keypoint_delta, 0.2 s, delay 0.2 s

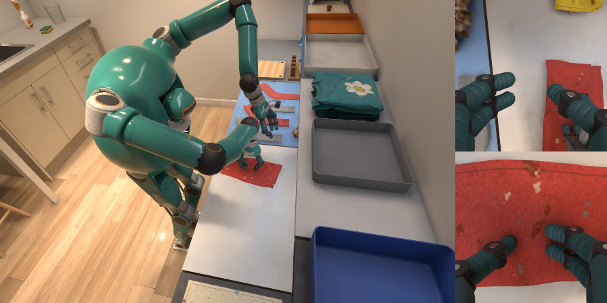R 40 858 743, 1 100 -1, -93 1 37, 28, tips 0 -23 146, 12 22 147, -12 23 147. L 136 712 808, 39 91 -15, -37 0 -93, 32, tips 0 25 146, 12 -24 146, -12 -24 147. Base. Camera 877, -5 71 70, 100 7 0

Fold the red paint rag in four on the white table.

R500500500487500505514500494t500508500i500492500m500492500 L500500500502500504498500496t500500500i500499500m500500500 B500500500
